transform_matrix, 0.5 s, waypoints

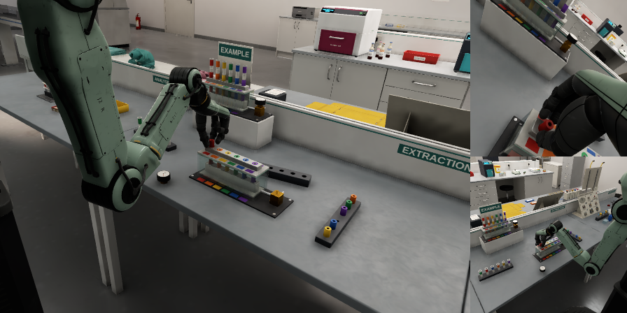R 531 191 135, 4 1 -100, 98 19 4, 21, tips 19 36 148, 31 74 149, 7 77 149, -13 51 70. Base. Camera -93 -591 587, 61 65 -45, 75 -66 5
matrix: -0.195 0.980 0.040 0.531 0.981 0.195 0.006 0.191 -0.002 0.041 -0.999 0.135; gripper: 0.021; thumb: 0.019 0.036 0.148; index: 0.031 0.074 0.149; middle: 0.007 0.077 0.149; ring: -0.013 0.051 0.070
base: 0.000 0.000 0.000

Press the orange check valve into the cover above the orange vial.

matrix: -0.153 0.987 0.040 0.540 0.988 0.153 -0.002 0.175 -0.008 0.039 -0.999 0.171; gripper: 0.023; thumb: 0.019 0.035 0.149; index: 0.031 0.077 0.150; middle: 0.008 0.078 0.150; ring: -0.013 0.048 0.079
